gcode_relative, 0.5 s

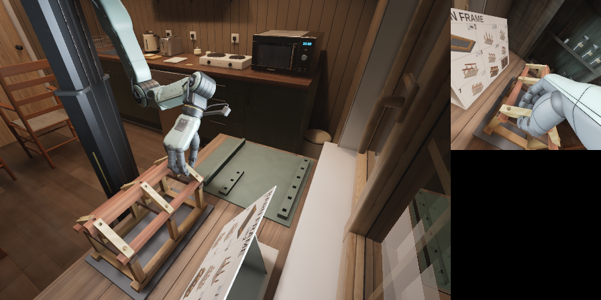R 398 -430 156, -2 -4 -100, -53 -85 4, 18, tips 19 37 148, 31 73 150, 9 74 150, -14 46 71. Base. Camera 533 -960 594, -1 82 -57, 100 1 -2

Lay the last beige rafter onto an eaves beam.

G91 G1 X4.0 Y-4.1 Z24.0 A0.0 B0.0 C0.0 S53.7
M100 (thumb) -0.2 -17.7 -0.2
M100 (index) -0.7 18.7 -0.4
M100 (middle) -0.5 17.5 -0.4
M100 (ring) 0.0 2.8 8.1
